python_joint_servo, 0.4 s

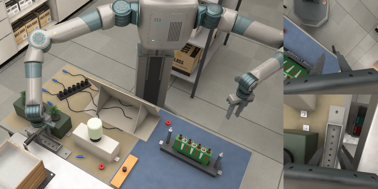R joints 75 69 -111 74 -83 57 -54, 513 -638 18, -3 2 -100, 84 -54 -4, 52. L joints 81 68 -97 126 78 -80 74, 459 361 168, 0 0 -100, -27 96 0, 46. Torso joints 814. Base. Camera 1429 -275 1414, -66 9 -74, 6 100 7
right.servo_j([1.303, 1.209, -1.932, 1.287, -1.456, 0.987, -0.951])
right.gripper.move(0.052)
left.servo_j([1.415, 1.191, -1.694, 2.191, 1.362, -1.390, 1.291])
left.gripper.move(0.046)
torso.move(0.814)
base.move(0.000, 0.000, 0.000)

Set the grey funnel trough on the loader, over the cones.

right.servo_j([1.313, 1.215, -1.929, 1.293, -1.457, 1.002, -0.950])
right.gripper.move(0.042)
